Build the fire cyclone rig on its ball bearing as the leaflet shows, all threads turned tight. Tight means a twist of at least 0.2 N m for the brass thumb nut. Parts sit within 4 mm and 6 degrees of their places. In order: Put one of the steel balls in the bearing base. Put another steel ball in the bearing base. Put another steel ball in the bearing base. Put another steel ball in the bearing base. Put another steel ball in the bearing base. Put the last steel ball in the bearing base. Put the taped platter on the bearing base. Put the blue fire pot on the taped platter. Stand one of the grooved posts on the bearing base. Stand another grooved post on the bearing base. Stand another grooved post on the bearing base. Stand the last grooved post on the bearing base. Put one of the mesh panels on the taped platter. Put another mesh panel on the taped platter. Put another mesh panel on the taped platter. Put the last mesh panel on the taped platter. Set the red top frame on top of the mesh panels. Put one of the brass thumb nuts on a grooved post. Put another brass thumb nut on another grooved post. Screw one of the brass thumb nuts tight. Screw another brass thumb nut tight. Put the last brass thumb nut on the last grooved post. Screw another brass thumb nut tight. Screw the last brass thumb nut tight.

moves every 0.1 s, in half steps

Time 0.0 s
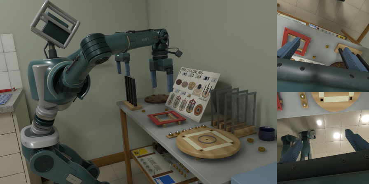C512 R523547495500600500547500412110e467497445 L476544599500600500453500589110e422499651

hold
R500494500 L500494500
R500482500e500482500 L500482500e500482500
R500466500e500464500 L500466500e500464500
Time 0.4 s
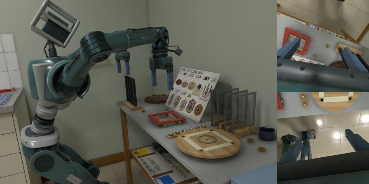C512 R523544495500600500547500412110e467495445 L476541598500600500453500589110e422498651

R500454500e500456500 L500454500e500456500
R500450500e501454502 L500450500e499456498
R500454500e498456501 L500454500e499456498
R500458500e500460500 L500458500e500458500
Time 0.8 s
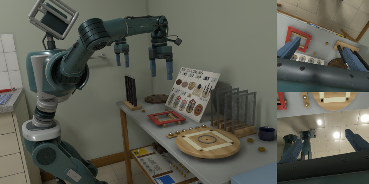C512 R523534495500600500547500412110e467486446 L476530599500600500453500588110e422488650

R500464500e500462500 L500464500e501462502
R500474500e501466498 L500474500e501466502
Re501482498
hold
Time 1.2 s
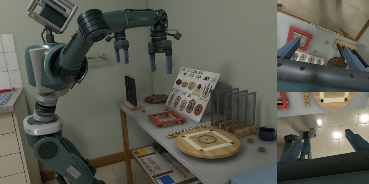C512 R523530495500600500547500412110e467479445 L476526599500600500453500589110e422481651

hold
hold
hold
B500500499
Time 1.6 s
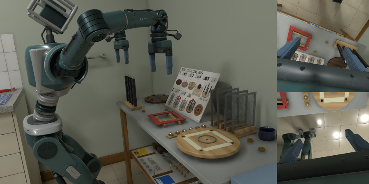C512 R523530495500600500547500412110e467479445 L476526599500600500453500589110e422481651

B503501492
B509501481
B515502467
B520502455
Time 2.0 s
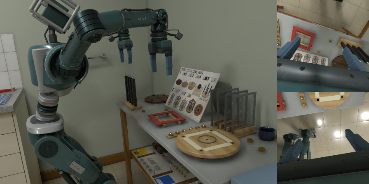C512 R523529488500600500541500409110e465479443 L483526595500600500460500592110e430481651

B525503444
B529503437
B531503431
B533503426
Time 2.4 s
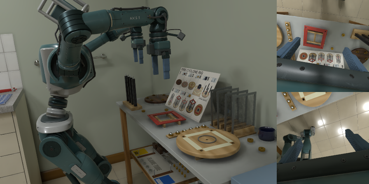C512 R520530469500600500522500402110e454479437 L502526582500600500479500598110e460481647

B534503424
B533502425
B531502429
B529503435
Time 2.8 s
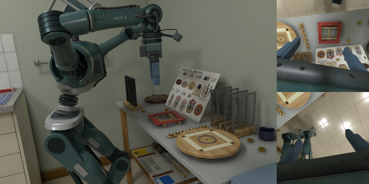C512 R512530449500600500500500400110e441479432 L520526562500600500501500600110e493481635

B526503442
B521502452
B516502464
B510501476
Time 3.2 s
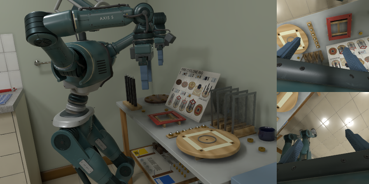C512 R506530437500600500486500401110e431479430 L528526549500600500514500599110e514481624

B505501489
hold
hold
hold
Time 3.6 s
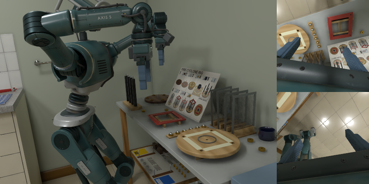C512 R505529437500600500485500401110e430479430 L529526548500600500515500599110e516481622

hold
hold
hold
L516520500499496498493
L534544497500492494481
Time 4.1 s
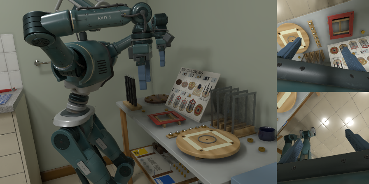C512 R505529437500600500485500401110e430479430 L531529548501600500513500599101e517482622

L550566494501490489500
L560578494501488487482
L565586494501486487500
L567586496500486485484
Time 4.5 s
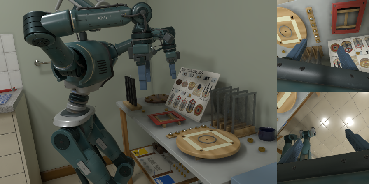C512 R505530437500600500485500401110e430479430 L544546547510599501504498600074e520490620

L567586496500486485500
L567586494500486485484e511536478
L567586494500486485500e510536470
L567586496501486487483
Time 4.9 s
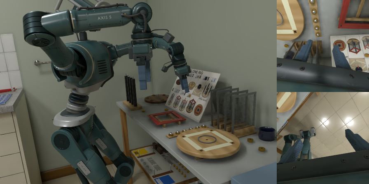C512 R505529437500600500485500401110e430479430 L559565545520598503493498600049e522498615

L567584496501486487500
L567584494500486485484
L565584494500486485500
L563584497500486485490
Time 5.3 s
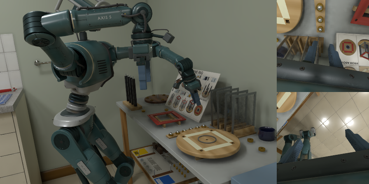C512 R505530437500600500485500401110e430479430 L573584544529596507482499598025e524509607

L551576496499490488500
L536566496500492492500
L520558498
L508552500
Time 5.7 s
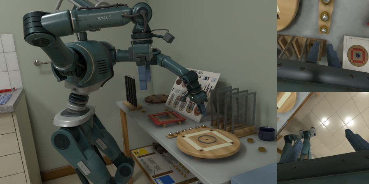C512 R505530437500600500485500401110e430479430 L580598544533594508477499597022e523520599

L502548501499500498500
L500540500
L500524500
hold
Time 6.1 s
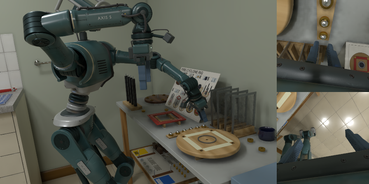C512 R505530437500600500485500401110e430479430 L580605544533594508477500597022e522525597

L500500500
hold
L499502498
L499514498
L499526496
L499530498
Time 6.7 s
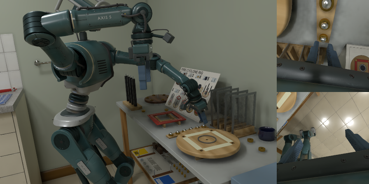C512 R505530437500600500485500401110e430479430 L580608543533594508477500597022e521527596

L500524500
L500514500
hold
hold
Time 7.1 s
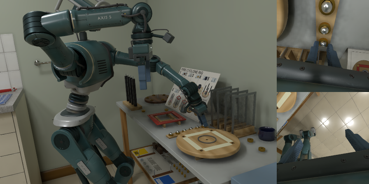C512 R505529437500600500485500401110e430479430 L580611543533594508477500597022e520530595

L500502500500502500478
hold
L500502500500500500500
hold
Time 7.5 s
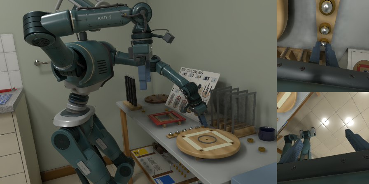C512 R505529437500600500485500401110e430479430 L580611543534594508478500598015e520530595

hold
hold
L500478500
L497454505
L482448534500496500500
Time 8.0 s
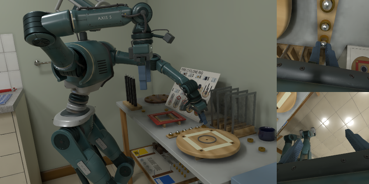C512 R505530437500600500485500401110e430479430 L580607543534594508478500598015e521526597

L466462564500490500500
L455478585498488501500
L451490593500488500500
L450496595501486502500
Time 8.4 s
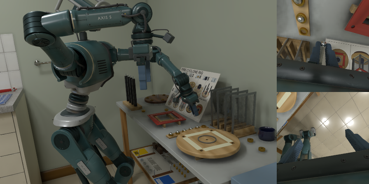C512 R505529437500600500485500401110e430479430 L571601560534594510471501596015e524517617

L448498596501486502500
Re500500500 L448498597501486502500e484474585
L450496595500486500500
L450496595500486500500
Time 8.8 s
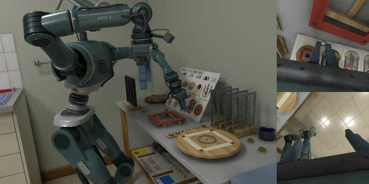C512 R505529437500600500485500401110e430479430 L560600581532594513461501592015e520511636

L450498595501488502500
L450498595501488502500
L449498593500486500500e452502582
L452496594502486499500e442510589
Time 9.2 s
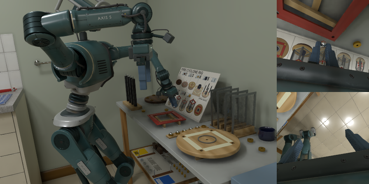C512 R505530437500600500485500401110e430479430 L549599602530594516452501588015e511510655

L455496598502488501500
L457496599501488502500e422514584
L460498601500486500500e411518583
L466496601502486499500
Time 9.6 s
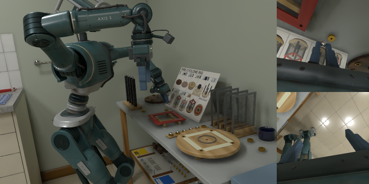C512 R505530437500600500485500401110e430480430 L540599623529594519444501583015e494513674

L470496602502486499500
L473498603500486500500
L475496605500488500500
L480496605500488500500
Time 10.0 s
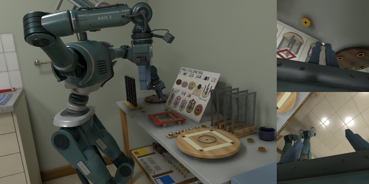C512 R505530437500600500485500401110e430479430 L534598646527594521436501577015e473515686

L484496606501486502500
L486496606502486501500
L488496605502488499500
L488498605500488500500
